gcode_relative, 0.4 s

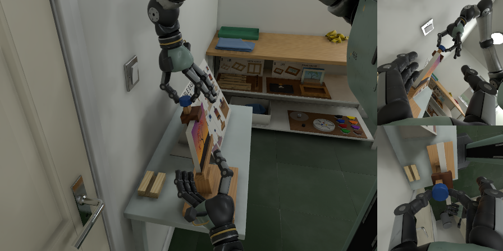R 553 -8 360, -22 1 -98, -97 11 22, 29, tips 0 -24 144, 23 78 145, 0 23 146, -23 86 142. L 477 169 266, 44 -80 41, -71 -3 70, 90, tips 0 55 145, 23 -53 147, 0 -53 147, -23 -52 147. Base. Camera 409 691 727, 16 -83 -54, -98 -19 0

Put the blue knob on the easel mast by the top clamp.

T1 G91 G1 X0.2 Y-0.3 Z-0.4 A-9.6 B-3.6 C-47.5 S14.6
T1 M100 (ring) 0.0 -4.1 2.1
T2 G91 G1 X0.0 Y0.0 Z0.0 A0.0 B0.0 C0.0 S90.5
